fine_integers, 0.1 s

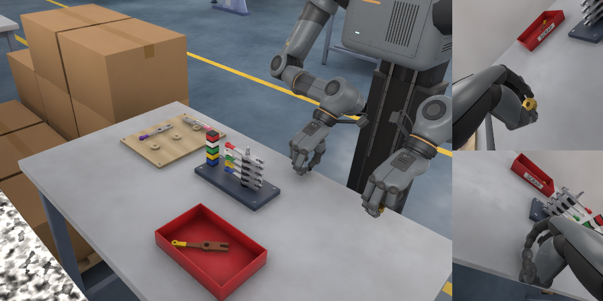R 436 46 16, -1 0 -100, 100 -8 -1, 10, tips 16 27 108, 25 62 110, 6 44 67, -13 41 59. L 475 279 76, 1 0 -100, -100 4 -1, 21, tips 17 -27 123, 25 -65 125, 6 -64 125, -14 -42 56. Base. Camera 1130 561 619, -53 -65 -55, -78 62 2
43596,4611,1631,-23068,-21223,6,958,1617,2710,10807,2531,6211,10966,560,4426,6681,-1333,4089,5893,47544,27879,7564,-21712,22666,-135,2122,1668,-2695,12315,2517,-6530,12480,560,-6406,12466,-1353,-4245,5620,0,0,0

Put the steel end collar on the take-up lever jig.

43606,4621,5718,-23071,-21229,24,0,1917,3610,10407,2440,5168,10445,560,4426,6381,-1327,4160,5762,47541,27883,7581,-21711,22665,-136,637,1771,-4272,11844,2513,-5688,12269,460,-5602,12161,-1338,-4207,5649,-2,-1,0
